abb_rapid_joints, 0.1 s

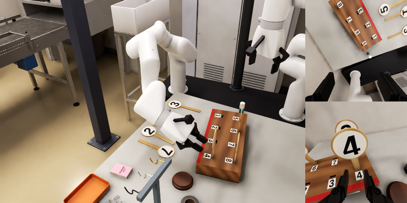R joints -13 46 40 86 48 49 -97, 654 24 932, -4 90 -44, 98 -5 -19, 34. L joints 31 -21 -4 106 -1 94 2, 383 170 1158, 1 -2 -100, -43 -90 1, 89. Camera 1354 257 1628, -71 -43 -56, -48 87 -6
T_ROB_R: MoveAbsJ [-12.6,46.4,40.3,86.4,47.8,49.5,-96.8], vmax, fine, tool0;
T_ROB_R: g_MoveTo 34.1;
T_ROB_L: MoveAbsJ [30.9,-20.6,-3.8,106.1,-0.6,93.7,1.5], vmax, fine, tool0;
T_ROB_L: g_MoveTo 89.0;

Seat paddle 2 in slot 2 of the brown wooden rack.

T_ROB_R: MoveAbsJ [-15.0,42.7,40.8,92.2,52.8,46.1,-91.5], vmax, fine, tool0;
